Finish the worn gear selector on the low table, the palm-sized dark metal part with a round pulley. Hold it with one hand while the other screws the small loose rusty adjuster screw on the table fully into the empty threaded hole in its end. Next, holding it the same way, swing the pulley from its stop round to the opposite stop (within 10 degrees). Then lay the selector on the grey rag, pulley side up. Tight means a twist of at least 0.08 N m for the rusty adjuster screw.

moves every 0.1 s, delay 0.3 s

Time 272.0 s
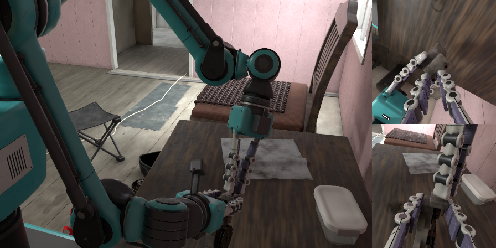C526 R522619403546543577586499449040e445513365 L527611405477589460585538536016e464492450

hold
L499498500499504498500
L499498500495521490500
L499498500490541482500
L499498500486556475500
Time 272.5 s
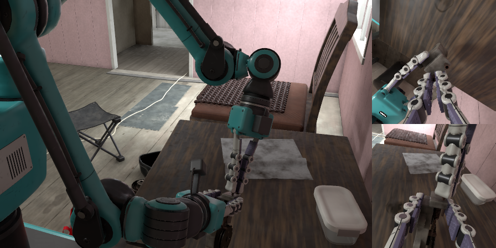C526 R522620403546544577586499449040e445513365 L527610405477589460583539539007e464492450

L499498500484563472500
L499498500483565471500
L500498500483566471500
L500499500483566471500
L500499500483567471500
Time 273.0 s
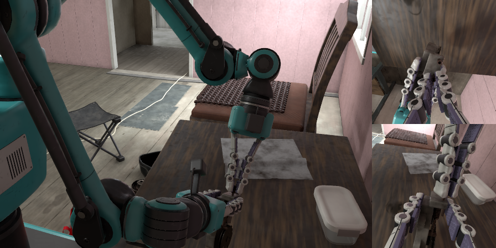C526 R522620403546544577586499449040e445513365 L527610405477589461597519486007e464492450

L500498500482567470500
L500498500482567470500
L500498499483566470500
L500498499483566470500
L500498499483566470500
